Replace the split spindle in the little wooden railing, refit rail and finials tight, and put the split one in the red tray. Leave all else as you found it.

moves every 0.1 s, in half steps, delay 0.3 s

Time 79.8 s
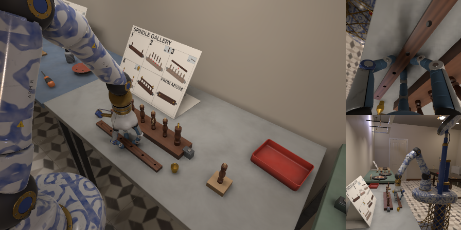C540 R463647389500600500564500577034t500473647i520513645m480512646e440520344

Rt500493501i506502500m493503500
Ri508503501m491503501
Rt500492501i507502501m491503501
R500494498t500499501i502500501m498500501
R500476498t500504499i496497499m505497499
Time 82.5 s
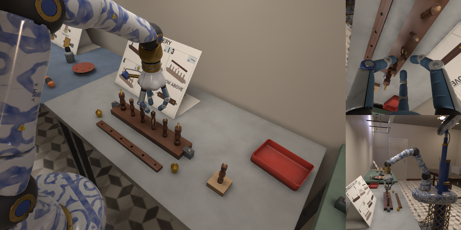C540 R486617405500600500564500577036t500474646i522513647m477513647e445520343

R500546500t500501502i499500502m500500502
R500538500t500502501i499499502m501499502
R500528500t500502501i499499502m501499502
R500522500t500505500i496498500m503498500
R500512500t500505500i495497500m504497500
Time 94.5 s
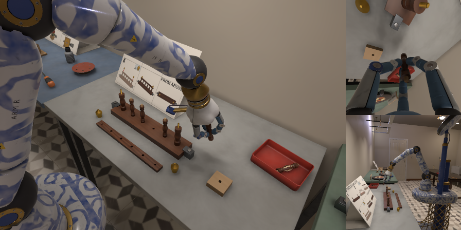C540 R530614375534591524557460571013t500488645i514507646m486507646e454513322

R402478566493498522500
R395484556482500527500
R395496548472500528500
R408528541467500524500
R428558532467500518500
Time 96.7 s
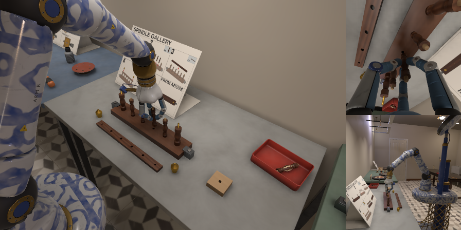C540 R485628404508600505564491576014t500488645i514507646m486507646e446520342

R500500500500500500500
hold
hold
hold
hold
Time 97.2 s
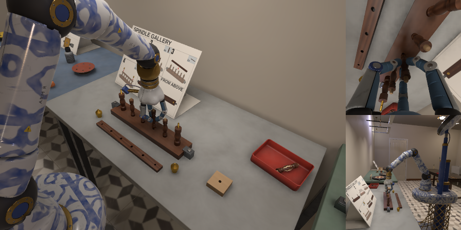C540 R486630404503600504564495576013t500488645i514507646m486507646e449521343

hold
R500498498
R500494498
R500490498
R502492500
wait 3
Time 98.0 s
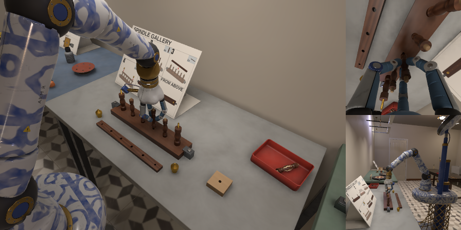C540 R485629404504600504564495576013t500488646i514507646m486507646e448521343

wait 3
R498502500
R498506500500500502500
R498508500
R500510500502500502500
R500510498
R500510498
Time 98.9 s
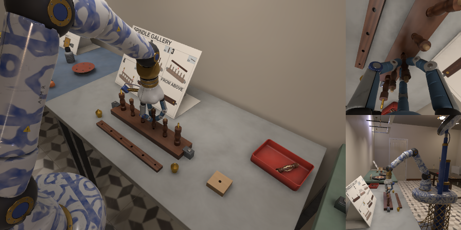C540 R485629404503600504564495576013t500488646i514507646m486507646e449521343

R498510500
R500512500
R500508500
R500498500
hold
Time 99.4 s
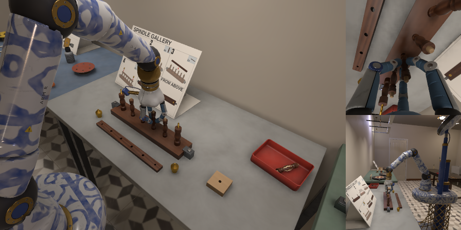C540 R485632404502600505564495576013t500488646i514507646m486507646e450522343

R500500500
hold
hold
hold
Ri488496495m512497495
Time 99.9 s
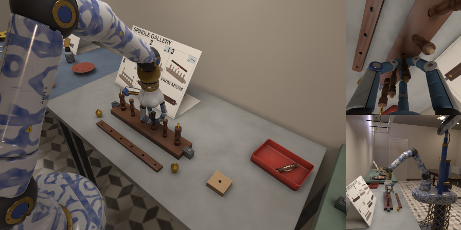C540 R485632404502600505564495576013t500487646i514507646m486507646e450522344

Rt500501500i496499499m504499499
Rt500499500i500501500m500501500
Rt500499500i501501500m499501500
Rt500498500i501502500m499501500
Rt500497500i502502500m498502500
Rt500493500i504504499m495504499
Rt500493501i504503500m495504500
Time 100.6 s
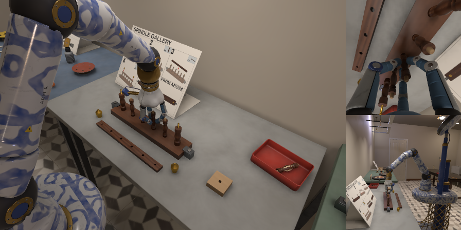C540 R485632404502600505564495576016t500486646i516507647m484508646e450522344

Rm498502500
Rt500497500
Rt500498500
hold
R500494500t500497500i502501500m498501500
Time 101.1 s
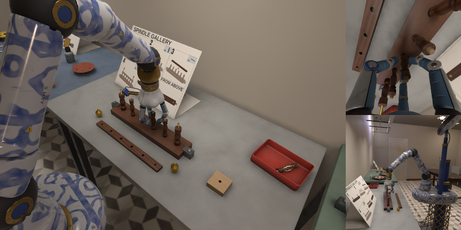C540 R485632404502600505564495576029t500478647i520511647m480511646e450522344

R500476500t500498500
R500454500t500497500i503502500m497502500
R498426496t500492500i507504500m493504500
R487416489498500500500t500488500i510506500m489506500
R452448469
R421494450496500502500
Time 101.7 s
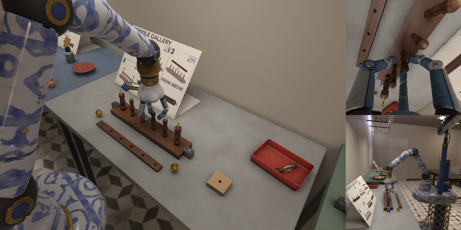C540 R485625404502600505564494576035t500474647i522513647m478513646e448520341

R413532443494500502500
R423558448494500504500
R444580465494500504500
R467588480
R483574491496500502500
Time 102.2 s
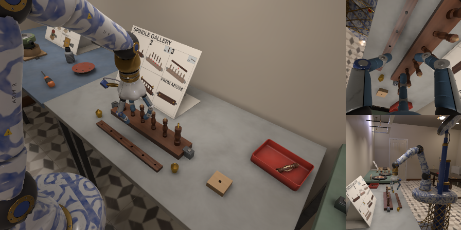C540 R469620393502600503564497576057t500463647i532518647m468518646e440513330

R494550496
R498524498
hold
hold
hold
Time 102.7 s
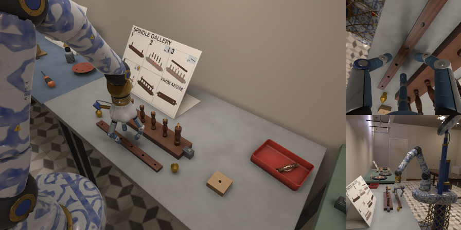C540 R462639389500600499565501576058t500463647i532518647m468518646e441516337

hold
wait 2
R502512502
R504526504
R504532504
R500528500t500503500i497499500m502499500
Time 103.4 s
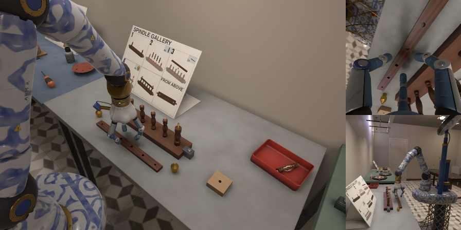C540 R462639389500600500565500576058t500463647i532518647m468518646e441516338

R500522500502502500500t500508500i492496500m507496500
R500516500t500512500i490494500m510495500
Rt500502500i498499500m502499500
Rt500504499i494497498m505497499
R500502498t500506497i491494496m508495497
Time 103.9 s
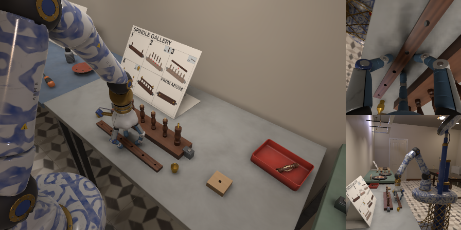C540 R463646389500600500565500576049t500468647i528516647m471516646e443519343

Rt500508498i490494497m509495497
Ri494496498
Ri497496499m502497499
Ri499496499
Rm500496499
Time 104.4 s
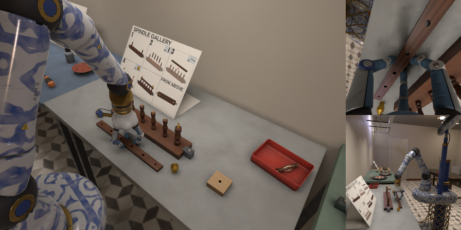C540 R463647389500600500565500576034t500473646i519513645m480513645e444520343

R500498500m500496500
R500488500
R500472500t500507498i500495500m500495500
R502448500500498500500
R504430504
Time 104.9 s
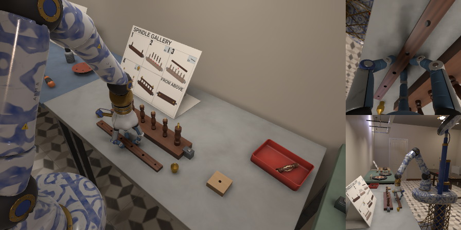C540 R463646389500600500565500576033t500473646i519513645m480513645e443520343

R508422508
R513420513
R519422523498498500500
R528428532
R536440542i501495499m499496499
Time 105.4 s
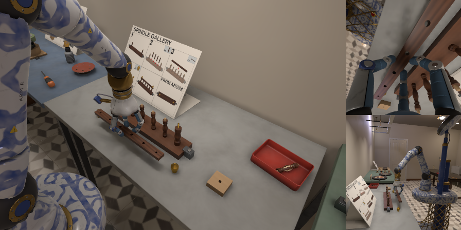C540 R464630391500600500565500576033t500472647i519512645m480512645e440515334

R545454550
R549468557500498500500
R551478559
R541494548
R528506534
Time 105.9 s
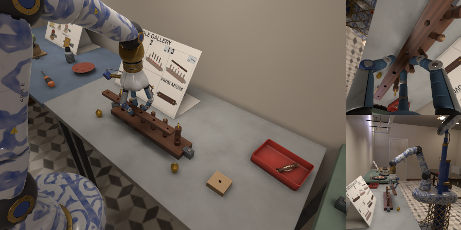C540 R473613401499600500564501577034t500472647i519512645m480512645e442515334

R515506517
hold
hold
hold
hold
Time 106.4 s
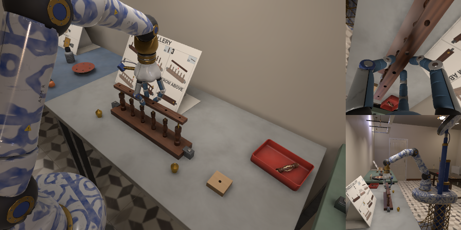C540 R481613411499600499563501578034t500472647i519512645m480512645e447521343

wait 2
R500500500
R498502502500504500500
R498506502
R498508500
R500510500
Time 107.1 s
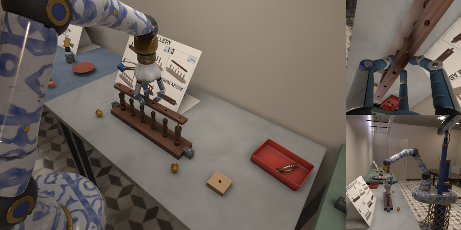C540 R481613411499600500563500577034t500472647i519512645m480512645e447521343

R500510500
R500510500
R500510500
R500510500
R500510500
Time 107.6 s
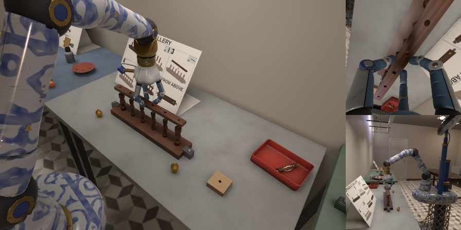C540 R481615411499600500564501577034t500472647i519512645m480512645e447521344

R500510498
R500510498
R500510500
R500510500t500507498i496497499m503498499
R500510500
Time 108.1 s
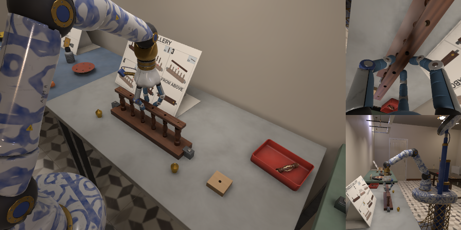C540 R481618411499600500564501577034t500472647i519512645m480512645e448522345

R500510500
R500508500
R500498500
Ri499495499m501496499
hold
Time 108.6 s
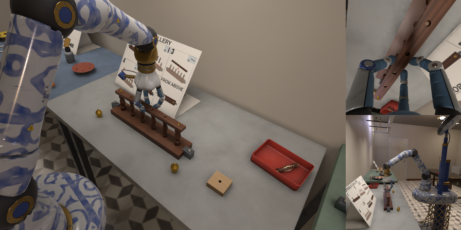C540 R481621411499600500564501577032t500473646i517513645m481513645e448523346

hold
Ri498496498m502497499
hold
Rt500504498i499498499m501498499
Rt500501500i500499500m500499500
Rt500499500i501500500m499500500
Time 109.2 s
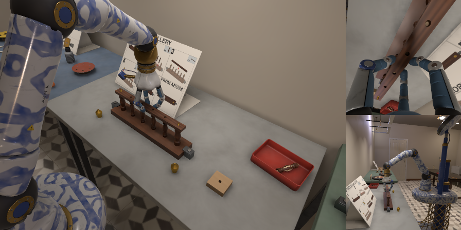C540 R481621411499600500564501577032t500473647i517513645m481513645e448523346

Rt500499500i502501500m498501500
Rt500498499i503501500m497501500
Rt500498499i503501500m497501500
Rt500494500i509504501m493503501
Ri510504501m492504501
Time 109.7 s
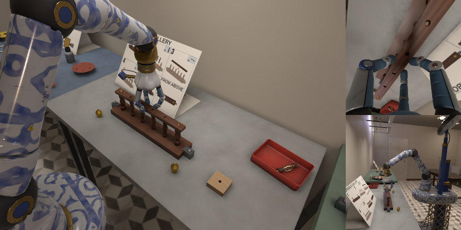C540 R481621411499600500564501577034t500471647i518513645m480513645e448523346

Ri509504501m492503501
Rt500498500i506502501m495502501
Rm497501501
hold
hold
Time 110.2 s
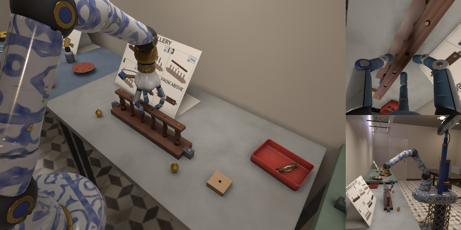C540 R481621411499600500564501577051t500465647i528517646m472517646e448523346

Rm499500500
R500494500
R500476500
R504458492502496498500t500504500i497498500m503498500
R512448471504484498500t500505500i496497500m504498500
R525452448508470494500t500505500m504498500
R538474424515460487500t500505500i496497500m504498500
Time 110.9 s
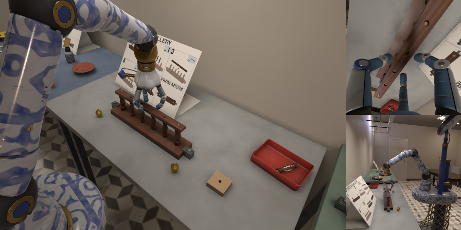C540 R481619411499600500564500577056t500464647i531518646m469518647e448522345

R545498405519452481500t500502500i498499500m502499500
R546512399515450477500t500505499i494496498m506496498
R546520399507450478500t500501500i498499500m502499500
R547526403495450484500t500503499i496498499m503498499
R547532407484450495500t500499501i501501501m499501501
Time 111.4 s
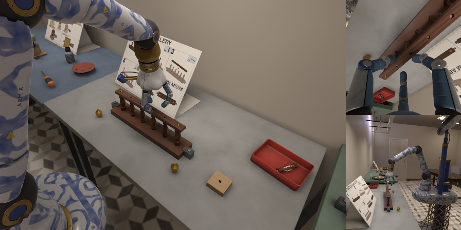C540 R489610396508599512539486591043t500471647i526515646m474515646e444512327

R547544411474450505500
R542556421471452514500
R533566440475456515500
R524566463485468513500
R511556479492482506500
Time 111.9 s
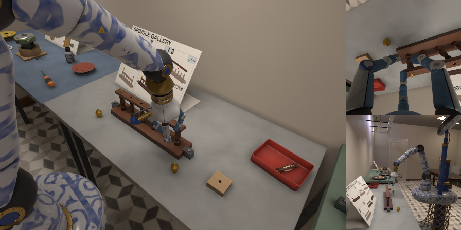C540 R502618370510599512492489599039t500472647i523513646m476514646e446510317

R504538492
R500518498
hold
R500500500
hold
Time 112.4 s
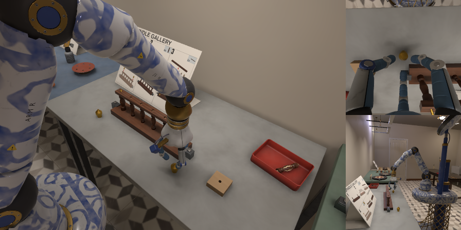C540 R507633360499600500468499595040t500472647i524514646m476514646e459516323

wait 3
R500512500t500502499i499499500m501499500
R498522500498500500500t500506498i495497498m505497498
R498528500t500503500i498499500m502499500
R498530500t500504500i497498500m503498500
R500528500t500503501i498499501m502499501
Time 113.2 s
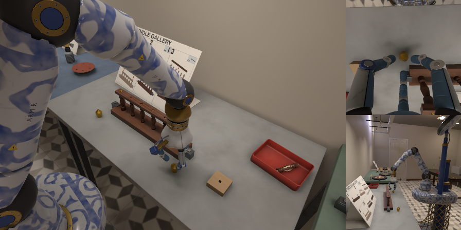C540 R507635360500600500468500595040t500472647i524514646m476514646e460517324

R500524500t500504500i497498500m503498500
R500514500t500504500i496498500m504498500
Rt500505500i496498500m504498500
Rt500505500m504498500
Rt500501500i500499500m500499500
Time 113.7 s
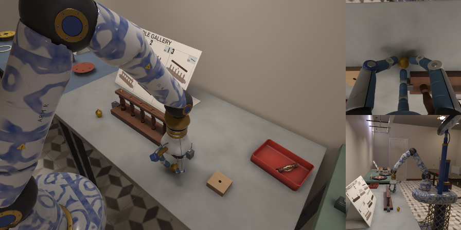C540 R507643360500600499468501595029t500478647i520511646m480512646e463520327

R500498500500498502500t500504498i493496497m506496497
R500482500500488502500t500509495i487492493m512492493
R500462500500474500500t500513494i483490491m516491491
R500444504500442500500t500512494i485491491
R501434510500410500500
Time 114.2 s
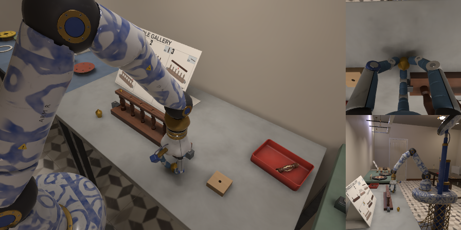C540 R507643360500600499468501595024t500481647i518511647m482511647e464520327

R503430518500392500500
R503430524500386502500
R504432534500384502500
R507436544500384502500
R507444552500384500500
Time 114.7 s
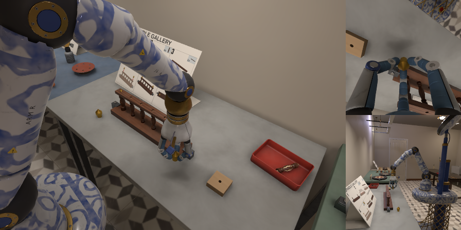C540 R507631361500600500425500566021t500482646i516510646m484510646e459515320

R505452556500386500500
R505464546500410502500
R504476534500436502500
R502484530500446500500e528514496
R502484530500450500500e555524477
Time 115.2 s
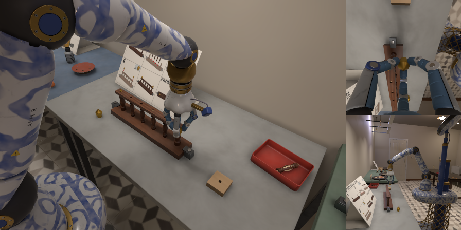C540 R508614373500600500407500464021t500482646i516510646m484510646e460515318

R504488532500462500500e563530476
R506492530502476500500e551530489
R501496522502488500500e528518496
hold
R500500500
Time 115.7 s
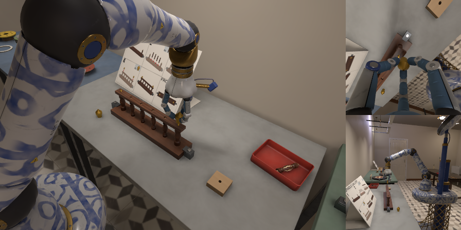C540 R509607383500600499444499417021t500482646i516510646m484510646e471520316

R500500498500500500500
R500500500
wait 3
R500502500
R498506500
R498510500e512506495
R498510500e516510491
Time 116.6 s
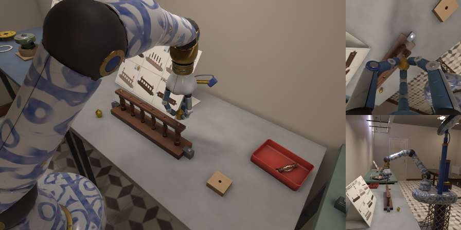C540 R509607386500600500449499414021t500482646i516510646m484510646e475523315

R498512498
R498510500
R498510500
R498510500
R498510500
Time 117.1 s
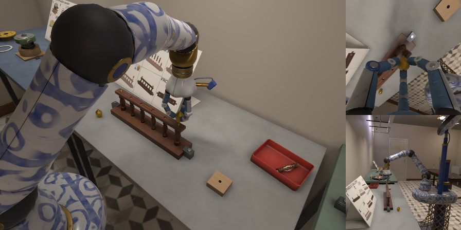C540 R509610385500600499449499414021t500482646i516510646m484510646e477524314

R500510500
R500512500
R500512500
R500508500
R500498500
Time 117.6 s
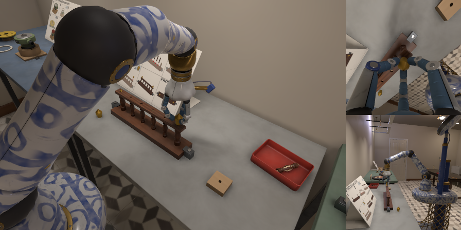C540 R508612386500600499449499414021t500482646i516510646m484510646e478525315

hold
hold
hold
R498500500
hold
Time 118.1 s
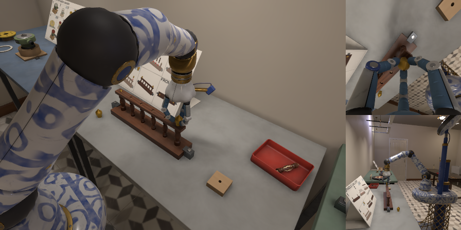C540 R509614385500600500449499414021t500483646i516510646m484510645e478525315

R498500500500506500500t500512494i484489491m515491492
R498500500500544500500t500513493i483489490m516491491
R498500500500590500500
R498500500500614500500t500514493i482490490
R498500500500620498500
R498500500500620498500
R498500500502622500500i481492490m514490492
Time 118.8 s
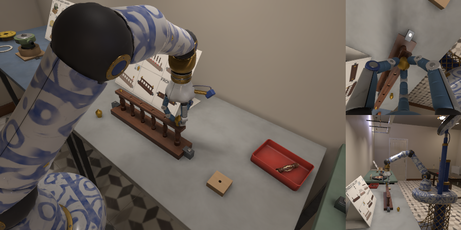C540 R508614385500600499424499436021t500482646i517508646m485510645e476524316

R498500500502622500500
R498500500500620500500
R498500500500620500500
R498500500500620498500
R496500500500618498500
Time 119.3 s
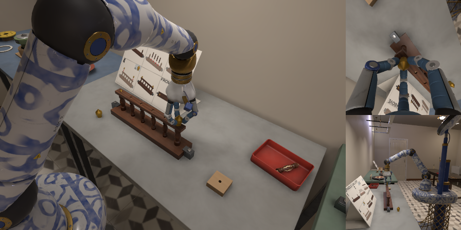C540 R509614385500600500409500542021t500482646i517508646m485509645e469521321

R496500500500620500500
R498500500502620500500
R498500500502622498500
R498500500500620498500
R498500500500620500500m517490491
